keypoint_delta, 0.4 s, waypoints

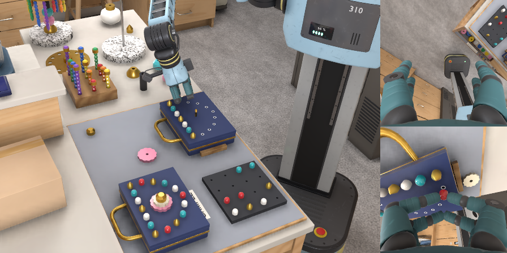R 17 848 1152, 34 94 4, -12 0 99, 8, tips 19 -12 109, 19 12 109, -19 6 109, -19 -6 109. L 492 577 801, 0 100 0, -91 0 43, 112, tips 19 66 131, 19 -66 131, -19 -66 131, -19 66 131. Base. Camera 920, 2 64 77, 100 -3 0

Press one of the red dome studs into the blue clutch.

R500506500499501507501501491t500502499i500497498m500498498r500502498 L501500500 B500500500
